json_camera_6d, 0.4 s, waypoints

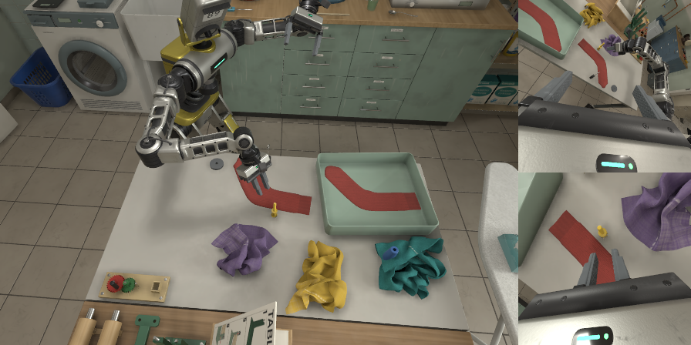R 13 57 1109, 30 79 54, -71 56 -42, 25. L 151 -451 1135, -19 98 -2, -90 -18 -40, 110. Base. Camera 1835, -1 -60 -80
{"right": {"position": [0.013, 0.057, 1.109], "rotation": [0.636, 0.255, -0.729, -0.711, 0.562, -0.423], "gripper": 0.025}, "left": {"position": [0.151, -0.451, 1.135], "rotation": [0.394, 0.056, -0.918, -0.899, -0.185, -0.397], "gripper": 0.110}, "base": [0.000, 0.000, 0.000]}

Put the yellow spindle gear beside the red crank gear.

{"right": {"position": [0.052, 0.123, 1.134], "rotation": [0.635, 0.255, -0.729, -0.711, 0.562, -0.423], "gripper": 0.036}, "left": {"position": [0.151, -0.451, 1.135], "rotation": [0.394, 0.057, -0.917, -0.899, -0.185, -0.397], "gripper": 0.110}, "base": [0.000, 0.000, 0.000]}
